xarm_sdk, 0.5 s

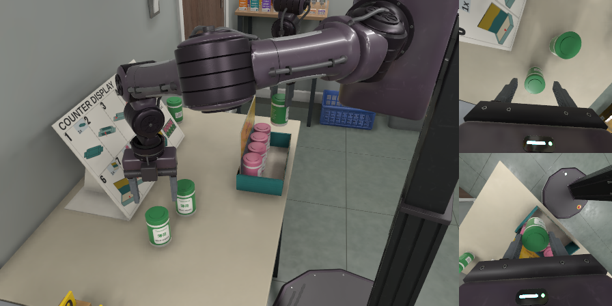R 334 -100 189, 0 0 -100, -89 46 0, 53. L 450 373 124, 0 0 -100, -84 -54 0, 74. Base. Camera -20 898 712, 39 -73 -57, -89 -46 0
right.set_servo_cartesian([333.5, -99.6, 188.6, 180.0, -0.1, -117.4])
right.set_gripper_position(410)
left.set_servo_cartesian([450.4, 373.1, 124.2, -179.9, -0.1, -57.6])
left.set_gripper_position(573)
base.move(0.0, 0.0, 0.0)

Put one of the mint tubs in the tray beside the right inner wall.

right.set_servo_cartesian([322.3, -90.9, 185.3, 179.9, 0.1, -120.1])
right.set_gripper_position(363)
left.set_servo_cartesian([450.1, 372.2, 124.5, -179.8, -0.1, -57.6])
base.move(0.1, 0.0, 0.0)
